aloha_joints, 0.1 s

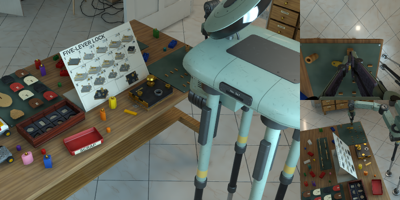R joints 93 100 -84 77 -82 98 76, 582 -476 872, 0 0 -100, -100 -1 0, 4. Torso joints 581. Base. Camera -488 1015 1960, 56 -54 -63, -70 -71 0
[1.616, 1.741, -1.469, 1.353, -1.428, 1.703, 1.320, 0.04, 0.581, 0.000, 0.000, 0.000]

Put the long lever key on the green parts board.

[1.616, 1.742, -1.469, 1.353, -1.427, 1.704, 1.320, 0.37, 0.581, 0.000, 0.000, 0.000]
